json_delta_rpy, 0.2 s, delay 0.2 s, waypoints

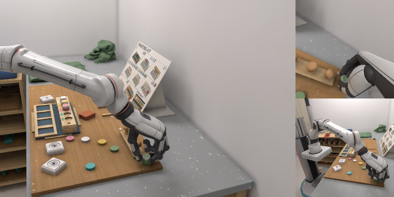R 865 -216 846, 0 1 -100, 100 5 0, 23, tips 21 42 177, 33 85 178, 9 88 177, -14 57 90, -31 56 81. Base. Camera 733 -1030 1416, 14 91 -40, 99 -14 4

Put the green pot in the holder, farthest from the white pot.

{"arm": {"position": {"x": 0.4, "y": 0.5, "z": 1.9}, "rotation": {"roll": -0.2, "pitch": -0.1, "yaw": 0.3}, "grip": 0.05, "thumb": {"thumb_x": 0.0, "thumb_y": 7.0, "thumb_z": -2.0}, "index": {"index_x": 0.1, "index_y": -4.1, "index_z": -0.9}, "middle": {"middle_x": -0.1, "middle_y": -3.0, "middle_z": -1.0}, "ring": {"ring_x": 0.1, "ring_y": 1.2, "ring_z": -6.3}, "little": {"little_x": 0.4, "little_y": 1.8, "little_z": -5.0}}, "base": {"forward": -0.1, "left": -0.1, "turn_left": 0.0}}
